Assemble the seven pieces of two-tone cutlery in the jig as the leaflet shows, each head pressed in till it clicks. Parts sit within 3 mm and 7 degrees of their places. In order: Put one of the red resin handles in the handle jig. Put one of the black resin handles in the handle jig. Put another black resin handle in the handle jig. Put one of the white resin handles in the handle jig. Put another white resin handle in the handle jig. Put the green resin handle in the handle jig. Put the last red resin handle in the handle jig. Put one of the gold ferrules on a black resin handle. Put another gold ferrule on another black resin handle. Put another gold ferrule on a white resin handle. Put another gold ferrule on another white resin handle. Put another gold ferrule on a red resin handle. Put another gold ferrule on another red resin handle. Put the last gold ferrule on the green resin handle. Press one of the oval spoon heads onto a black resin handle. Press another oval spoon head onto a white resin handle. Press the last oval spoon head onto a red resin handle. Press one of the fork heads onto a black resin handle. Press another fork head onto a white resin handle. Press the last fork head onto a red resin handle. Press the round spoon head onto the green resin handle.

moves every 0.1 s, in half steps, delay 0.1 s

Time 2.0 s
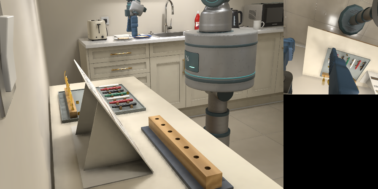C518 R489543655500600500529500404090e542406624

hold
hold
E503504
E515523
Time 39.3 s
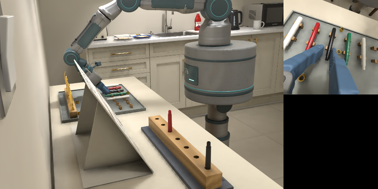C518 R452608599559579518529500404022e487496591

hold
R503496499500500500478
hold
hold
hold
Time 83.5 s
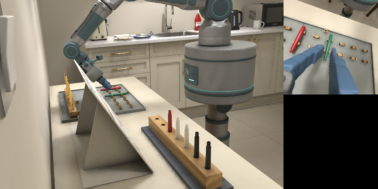C518 R457598584559579518529500404022e490484583

R502498499
hold
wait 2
R503498497
hold
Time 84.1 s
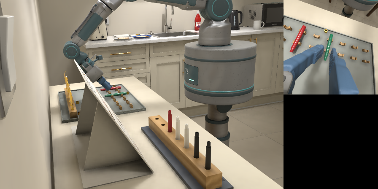C518 R457598584559579518529500404022e490484583

hold
hold
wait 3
R502508499
R502522501
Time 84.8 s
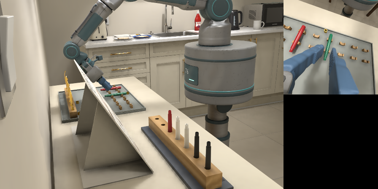C518 R457598584559579518529500404022e490484582

R502534501
R501538502
R503532503
R501518502499500502500
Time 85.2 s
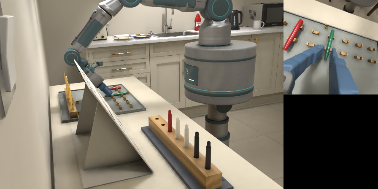C518 R456606584559579518529500404022e489490582

R501508502
R502500501
hold
hold
R502498499500500500478
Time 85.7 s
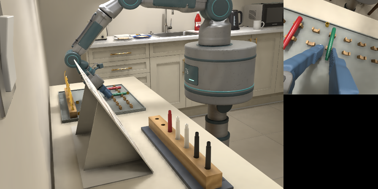C518 R456608585559579518529500404022e488492583

hold
hold
hold
R502490499
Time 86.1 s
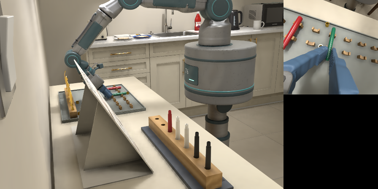C518 R456608585559579518529500404010e488493583

R502480499
R502470499
R504466499
R502472501
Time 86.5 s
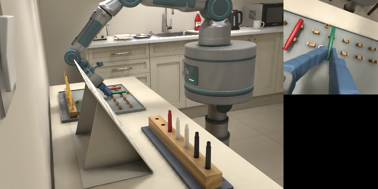C518 R456605585558579518529500404009e489490583

R502484501
hold
hold
R507486490
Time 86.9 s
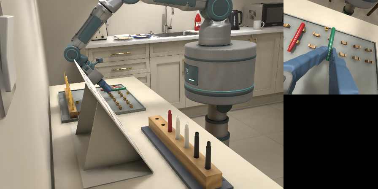C518 R456601585559579518529500404009e489487583

R516470476499500502500
R525450460497498510500
R533436447493498517500
R533432443490500524500
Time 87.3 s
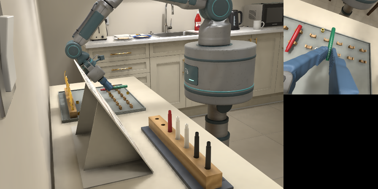C518 R459596580556581517530500405009e492478580

R528438446486502529500
R523448455487502527500
R519458462490502524500
R518466464490502524500
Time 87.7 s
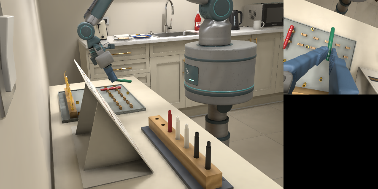C518 R465583568538592510530498405009e504454577

R519470460490502524500
R522474459490502526500
R525478455490502526500
R526480451487502527500
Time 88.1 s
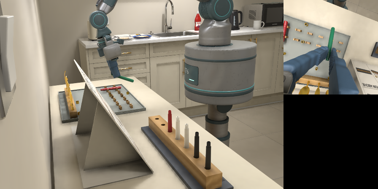C518 R469577560521598503529497404009e515441575

R527482447487502529500
R529486446486500531500
R529488444488500532500
R530490442488500532500
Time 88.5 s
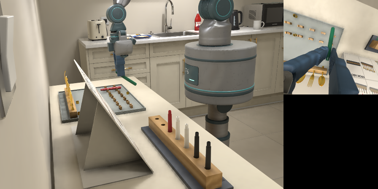C518 R475574548498600494529494405009e526431572

R531492440486498531500
R531494438486496533500
R532494437488496534500
R535494435488494532500
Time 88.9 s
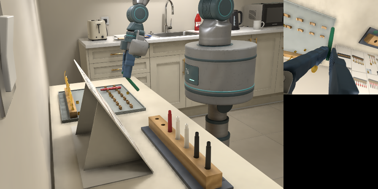C518 R481573535474595484532493406009e535426566

R535492429488492532500
R537494428487492532500
R538494428489490532500
R539494427488486532500
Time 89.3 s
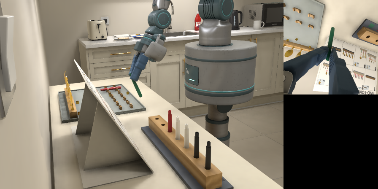C518 R488572519453585475538494408009e541427555

R543494424486484531500
R546494419486484529500
R548494416487484527500
R546498422491488518500
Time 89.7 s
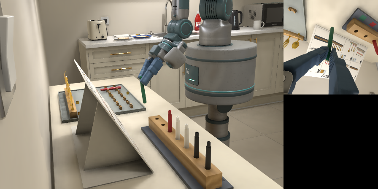C518 R498571502439569462549495413009e547433540

R541502433495492509500
R533506450
R527508462
R517508475
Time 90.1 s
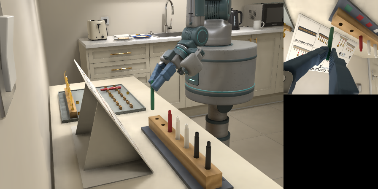C518 R507572487435562456554497416009e555438529

R510508487
R505504496
hold
hold
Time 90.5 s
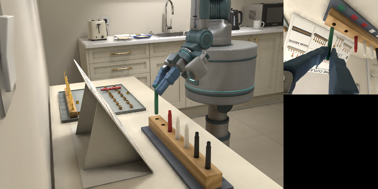C518 R509574483436562456554497416008e557441526

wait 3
R500498504
hold
R501496505
hold
